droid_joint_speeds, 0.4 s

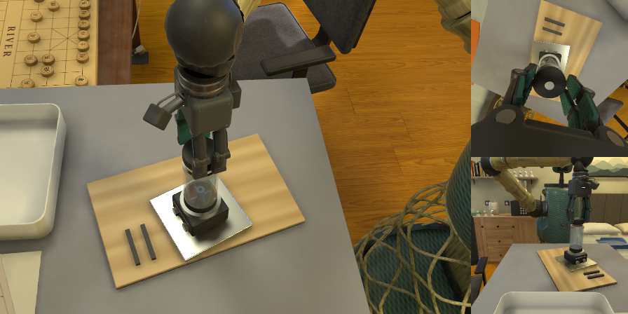R joints 128 30 68 96 -58 -86 -132, 728 -63 218, 1 0 -100, 17 -98 0, 56. Torso joints 475. Camera 808 364 813, -17 -55 -81, -98 21 7

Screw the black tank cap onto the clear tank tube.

[-0.01, 0.00, -0.02, 0.02, -0.01, 0.03, 0.01, 0.55, 0.000]
